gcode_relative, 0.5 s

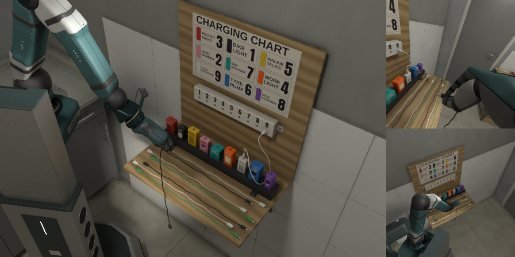R -1 -449 1106, 29 -29 -91, -63 -78 5, 0, tips 16 36 124, 16 56 125, 7 45 63. Base. Camera -861 -664 1989, 73 11 -67, 15 -99 0

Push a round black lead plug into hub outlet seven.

G91 G1 X1.4 Y0.0 Z-0.1
M100 (base) 5.8 0.0 -0.6
